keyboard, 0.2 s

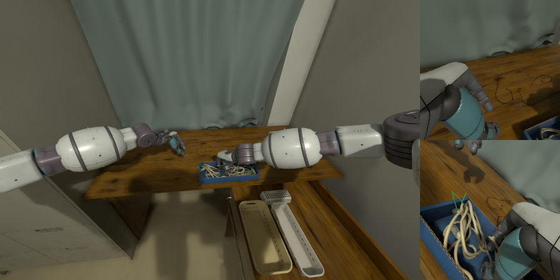R 74 615 567, -4 100 8, -49 -9 87, 12, tips 21 36 153, 23 83 155, 9 54 92. L -156 513 620, 51 86 1, 1 0 -100, 11, tips 21 -36 153, 23 -80 155, 9 -54 93. Base. Head 0 36. Camera 751, 0 58 81, 100 0 0

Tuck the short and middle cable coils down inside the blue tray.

R> thumb 0 -1 0
